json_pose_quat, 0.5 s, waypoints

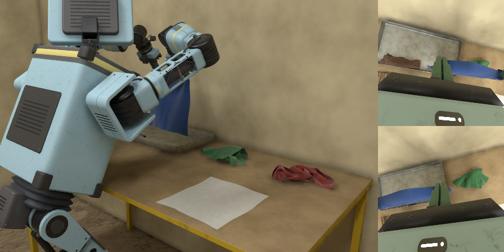R 581 -54 1173, 57 1 -82, 1 -100 -1, 2. L 580 135 1176, 57 -1 -82, 0 -100 2, 2. Base. Camera -660 -1135 1366, 73 63 -26, 65 -76 1
{"right": {"position": [0.581, -0.054, 1.173], "rotation": [0.005, -0.954, -0.003, -0.300], "gripper": 0.002}, "left": {"position": [0.580, 0.135, 1.176], "rotation": [0.008, 0.955, 0.001, 0.297], "gripper": 0.002}, "base": [0.000, 0.000, 0.000]}

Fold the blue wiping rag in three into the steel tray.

{"right": {"position": [0.645, -0.016, 1.173], "rotation": [0.001, -0.953, -0.002, -0.302], "gripper": 0.000}, "left": {"position": [0.644, 0.180, 1.174], "rotation": [0.003, 0.954, 0.003, 0.298], "gripper": 0.000}}
